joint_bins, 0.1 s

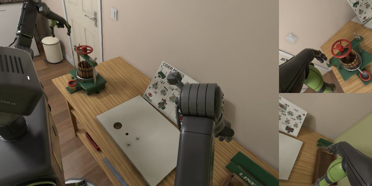R joints 126 45 -81 91 -91 98 -134, 487 -219 463, 0 0 -100, 100 0 0, 96, tips 15 -12 123, 21 106 124, 4 106 125, -13 107 122, -28 104 102. L joints 98 98 -38 62 76 -109 -29, 212 719 381, -1 0 -100, -98 -20 1, 73, tips 15 -3 124, 23 -91 126, 6 -91 126, -10 -40 66, -21 -39 59. Torso joints 398. Base. Camera 172 -366 856, 39 63 -67, 90 -42 12

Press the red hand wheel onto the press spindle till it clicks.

done
